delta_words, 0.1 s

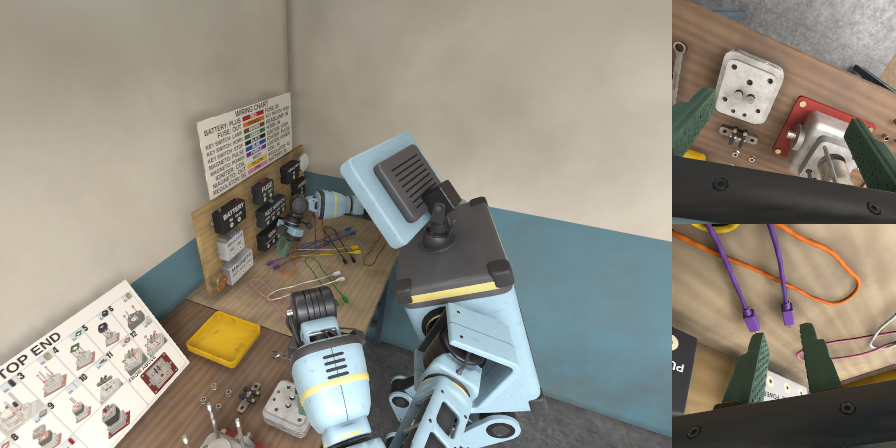R -190 805 1095, -32 89 -33, 71 0 -71, 28. L -25 641 428, 0 100 0, -20 0 -98, 110. Base. Camera 870, 2 52 85, 100 -4 0

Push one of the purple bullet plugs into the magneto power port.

R left 1 down 2 near 1 cw 1 close 3 L right 0 B500500500
